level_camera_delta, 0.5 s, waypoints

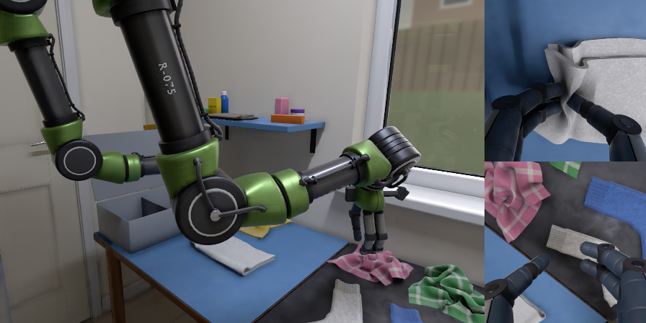R 276 320 624, 5 100 7, 8 7 -99, 35, tips 0 -26 146, 12 26 147, -12 25 147. L -96 443 895, -3 100 2, 70 3 -71, 2, tips 0 9 142, 12 -10 144, -12 -9 144. Base. Camera 467, 0 22 98, 100 -1 0

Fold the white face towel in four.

R500500500500500500501t500499500i500501500m500500500 L515466483509500512498t500478487i500518491m500518492 B500500500
